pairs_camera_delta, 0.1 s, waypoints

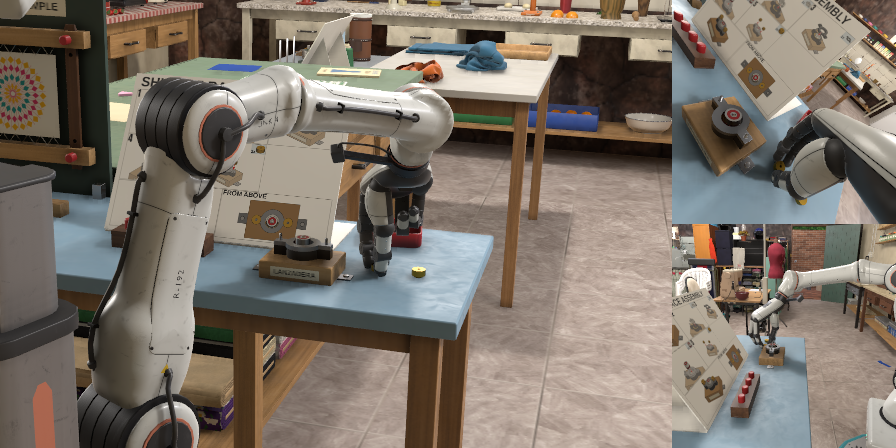R 69 58 1608, -3 96 28, -14 -28 95, 14, tips 21 48 177, 34 83 178, 9 84 178, -14 57 94, -30 56 84. Base. Camera 1334, 3 -96 -29

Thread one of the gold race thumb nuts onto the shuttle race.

position x=+0 y=+0 z=-1 rotation rx=-0.3 ry=+0.1 rz=-0.3 grip=-14 thumb thumb_x=+1 thumb_y=+15 thumb_z=-4 index index_x=-1 index_y=-5 index_z=-1 middle middle_x=-1 middle_y=-4 middle_z=-3 ring ring_x=+0 ring_y=+0 ring_z=-4 little little_x=+1 little_y=+0 little_z=-4 | base forward=+0 left=+0 turn_left=+0.0
